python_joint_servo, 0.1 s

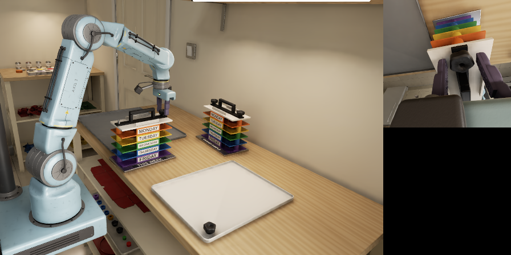R joints -16 15 -5 100 -20 77 -13, 498 95 190, -1 0 -100, 4 -100 0, 41. Torso joints 470. Base. Camera -85 -870 546, 57 74 -36, 80 -59 6
arm.servo_j([-0.286, 0.256, -0.090, 1.752, -0.354, 1.346, -0.231])
arm.gripper.move(0.041)
torso.move(0.470)
base.move(0.000, 0.000, 0.000)

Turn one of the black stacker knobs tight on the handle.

arm.servo_j([-0.226, 0.234, -0.020, 1.781, -0.367, 1.337, -0.647])
